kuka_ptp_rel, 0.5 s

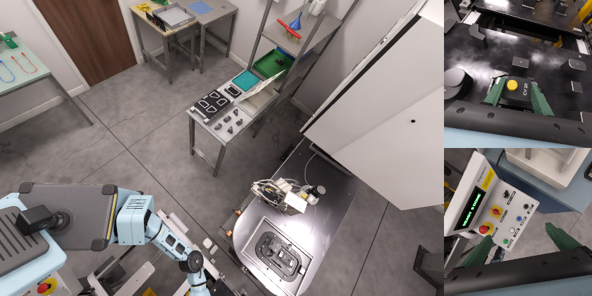R joints 53 108 -21 139 -75 82 41, 279 -395 314, 28 0 -96, -1 -100 0, 110. L joints 53 50 -31 56 23 -55 -131, 591 673 77, 50 52 -70, 72 -69 0, 51. Torso joints 507. Base. Camera 103 500 1337, -45 13 -88, 1 99 14

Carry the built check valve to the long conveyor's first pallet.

R: PTP_REL {A1 0.12, A2 0.12, A3 -0.19, A4 -0.01, A5 0.03, A6 -0.11, A7 -0.11}
L: PTP_REL {A1 0.05, A2 0.01, A3 -0.13, A4 0.13, A5 -0.24, A6 -0.19, A7 -0.03}
L: GRIP(63.0)
